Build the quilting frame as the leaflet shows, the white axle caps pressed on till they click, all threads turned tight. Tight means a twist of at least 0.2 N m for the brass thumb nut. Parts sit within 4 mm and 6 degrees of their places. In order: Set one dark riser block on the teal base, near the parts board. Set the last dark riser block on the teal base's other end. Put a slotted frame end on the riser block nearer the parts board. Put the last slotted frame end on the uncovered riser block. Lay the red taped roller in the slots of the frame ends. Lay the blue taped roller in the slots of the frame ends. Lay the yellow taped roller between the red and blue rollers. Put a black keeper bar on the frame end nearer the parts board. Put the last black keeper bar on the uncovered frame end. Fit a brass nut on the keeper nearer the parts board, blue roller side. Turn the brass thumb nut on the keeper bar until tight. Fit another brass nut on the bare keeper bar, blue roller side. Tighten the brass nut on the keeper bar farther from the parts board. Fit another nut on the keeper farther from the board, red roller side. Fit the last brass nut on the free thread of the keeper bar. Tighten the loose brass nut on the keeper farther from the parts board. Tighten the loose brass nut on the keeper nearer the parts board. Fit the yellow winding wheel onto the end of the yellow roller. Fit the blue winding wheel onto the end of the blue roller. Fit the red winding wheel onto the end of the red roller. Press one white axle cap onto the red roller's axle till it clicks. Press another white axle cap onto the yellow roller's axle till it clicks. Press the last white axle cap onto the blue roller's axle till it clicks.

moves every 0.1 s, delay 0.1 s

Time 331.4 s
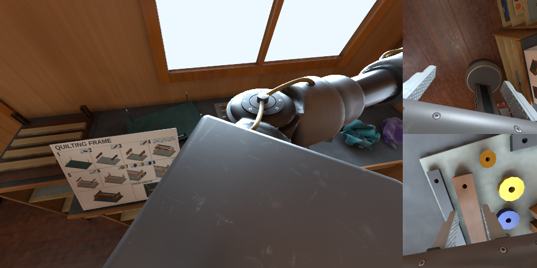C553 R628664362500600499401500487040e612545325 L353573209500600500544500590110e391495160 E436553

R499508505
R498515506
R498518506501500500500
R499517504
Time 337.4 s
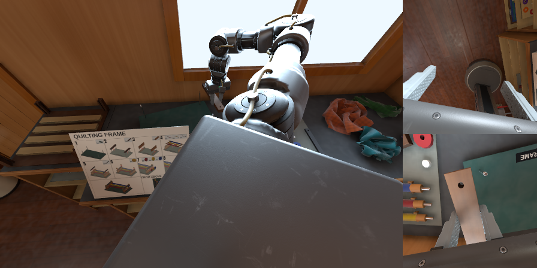C553 R519638406500600500406500465033e566548376 L353573209500600500544500590110e391495160 E436553

R500499500
L498501498
hold
hold
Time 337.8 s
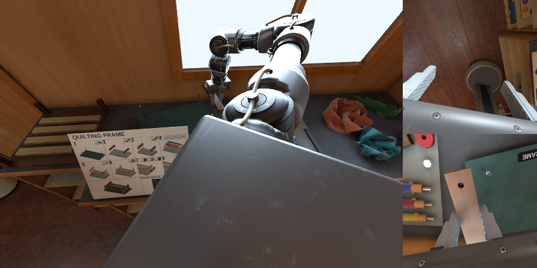C553 R519638407500600500406500465033e567548376 L353573209500600500544500590110e391495160 E436553

hold
hold
hold
R494501497
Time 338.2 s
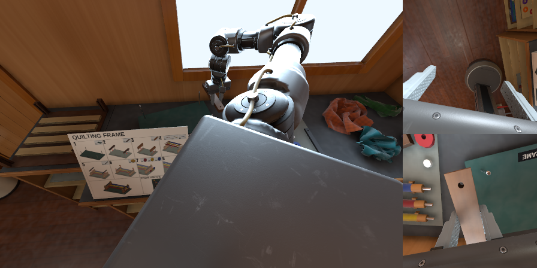C553 R519638407500600500406500465033e566548376 L353573209500600500544500590110e391495160 E436553

R488503494
R482505492500501500500
R479506492
R481506493
